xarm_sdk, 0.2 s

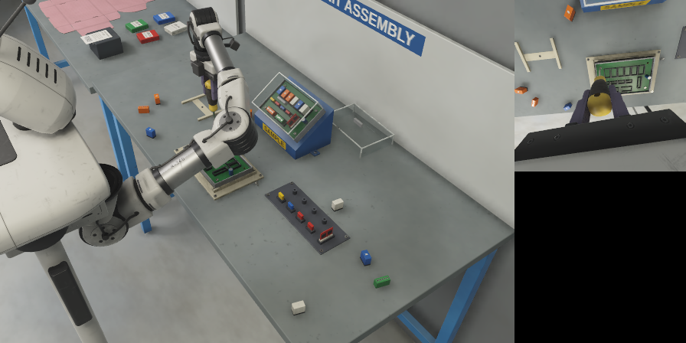R 685 276 201, 0 -1 -100, 12 -99 1, 31. Base. Camera 111 -853 1044, 40 62 -68, 83 -55 -1
arm.set_servo_cartesian([684.6, 275.9, 201.1, 179.4, -0.1, 6.9])
arm.set_gripper_position(242)
base.move(0.0, 0.0, 0.0)

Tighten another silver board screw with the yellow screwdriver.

arm.set_servo_cartesian([684.3, 273.8, 201.1, 179.1, 0.3, 36.9])
arm.set_gripper_position(168)
base.move(0.1, 0.0, 0.0)
